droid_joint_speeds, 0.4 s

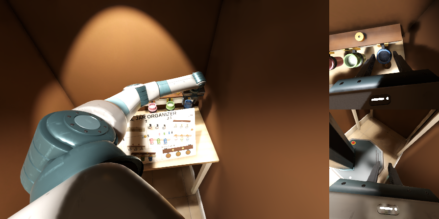R joints -25 41 -39 101 -132 28 -63, 188 -175 701, 18 56 -81, 98 -17 10, 30. L joints 48 42 -49 73 39 -85 77, 711 493 970, 19 29 -94, 82 -57 0, 67. Torso joints 924. Base. Head 48 46. Camera 108 61 1650, 46 52 -72, 75 -66 0

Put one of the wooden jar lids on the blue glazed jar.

[0.00, 0.00, 0.00, 0.00, 0.00, 0.00, 0.00, 0.76, -0.01, -0.02, 0.12, 0.20, 0.15, -0.31, 0.25, 0.57, 0.000, 0.000, 0.000, 0.000, 0.00, 0.00]
